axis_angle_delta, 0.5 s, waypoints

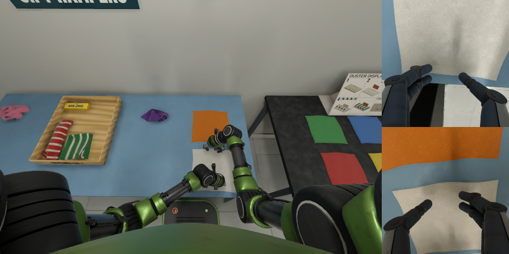R 469 -139 55, 1 -1 -100, -4 -100 1, 49, tips 0 -34 145, 12 33 146, -12 33 147. L 260 -120 58, 1 2 -100, -4 -100 -2, 49, tips 0 34 145, 12 -33 147, -12 -33 147. Base. Head 0 60. Camera 99 -1 989, 49 0 -87, 0 -100 0

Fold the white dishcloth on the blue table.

right position: 0.0 0.0 -0.1; rotation: -0.88 0.47 -0.11 0.5; gripper: 4.9; thumb: 0.0 0.0 0.0
left position: -0.3 -1.1 -0.5; rotation: -0.46 0.72 0.51 0.3; gripper: 5.0; thumb: 0.0 0.0 0.0; index: 0.0 0.1 0.0; middle: 0.0 0.0 0.0
base: 0.0 0.0 0.0
head: -0.1 0.0
